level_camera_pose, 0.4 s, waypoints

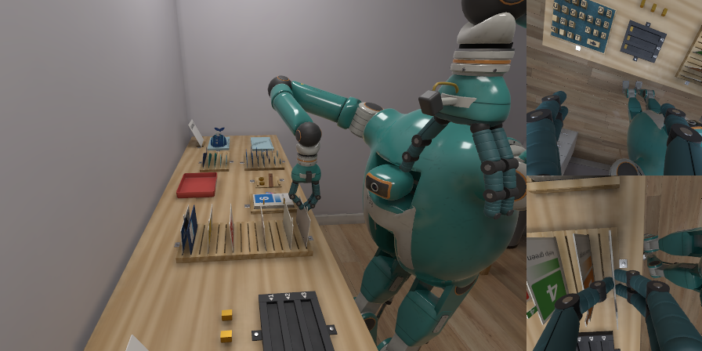R 132 457 812, 1 100 1, 100 -1 8, 0, tips 0 -8 144, 12 6 146, -12 7 146. L 266 174 381, 0 100 0, -34 0 94, 126, tips 0 75 145, 12 -74 147, -12 -74 147. Base. Camera 580, 0 40 92, 100 0 0
R533614453501600501600499508000t500500500i500500500m500500500 L567543345500600500466500594126t500500500i500500500m500500500 B500500500

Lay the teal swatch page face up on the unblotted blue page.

R533611453502600501600498508000t500514493i500489495m500490495
